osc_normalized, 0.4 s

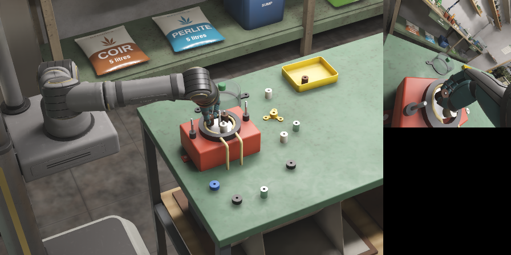R 383 -277 107, 1 0 -100, 72 69 0, 14, tips 13 25 104, 20 52 105, 5 51 105. Base. Camera -146 -1448 1173, 29 70 -65, 91 -41 -5

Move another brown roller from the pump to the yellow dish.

[0.014, 0.007, 0.302, -0.002, -0.001, -0.042, 1.00, 0.000, 0.000, 0.000, 0.000, 0.000, 0.000, 0.000, 0.000, 0.000, 0.000, 0.000, 0.000]
